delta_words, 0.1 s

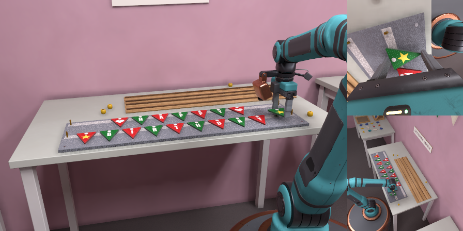R 397 451 1131, 0 100 0, 18 0 -98, 82. Camera 499, -1 38 93, 100 3 0

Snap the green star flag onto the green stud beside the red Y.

R down 12 close 10
